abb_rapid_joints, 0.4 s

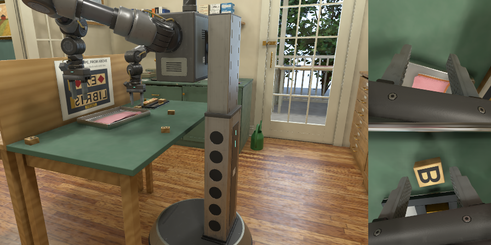R joints 92 25 -114 102 -67 -3 69, 497 -191 44, 0 0 -100, 99 13 0, 55. L joints 120 46 -125 127 -68 9 76, 431 320 182, 0 0 -100, 100 1 0, 51. Torso joints 739. Base. Camera -444 1141 384, 40 -87 -28, -91 -42 -1
T_ROB_R: MoveAbsJ [91.6,24.7,-113.8,102.0,-67.3,-3.1,68.9], vmax, fine, tool0;
T_ROB_R: g_MoveTo 55.3;
T_ROB_L: MoveAbsJ [119.7,45.9,-125.0,126.5,-68.0,8.6,76.4], vmax, fine, tool0;
T_ROB_L: g_MoveTo 50.7;
Set_torso [739.2];
Set_base [0.0,0.0,0.0];

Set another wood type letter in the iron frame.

T_ROB_R: MoveAbsJ [89.6,24.6,-114.3,100.6,-66.1,-4.8,67.7], vmax, fine, tool0;
T_ROB_L: MoveAbsJ [119.7,45.9,-125.0,126.6,-68.0,8.6,76.5], vmax, fine, tool0;
